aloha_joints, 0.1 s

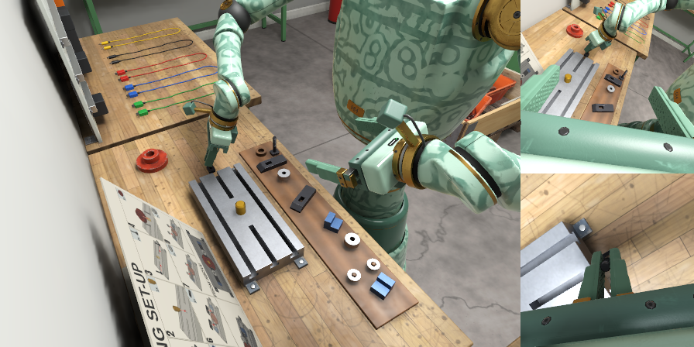R joints 63 31 -89 95 68 -93 -60, 488 -157 65, 35 -13 -93, -34 -94 0, 9. L joints 14 58 -4 118 142 -81 160, 381 213 327, 14 -91 -38, -96 -22 16, 110. Torso joints 467. Base. Camera 694 545 688, -33 -65 -69, -88 48 -3
[0.243, 1.019, -0.068, 2.060, 2.472, -1.405, 2.785, 1.00, 1.096, 0.540, -1.556, 1.662, 1.194, -1.627, -1.054, 0.08, 0.467, 0.000, 0.000, 0.000]

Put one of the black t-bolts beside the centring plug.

[0.243, 1.019, -0.068, 2.060, 2.472, -1.405, 2.785, 1.00, 1.096, 0.533, -1.557, 1.659, 1.195, -1.631, -1.050, 0.00, 0.467, 0.000, 0.000, 0.000]
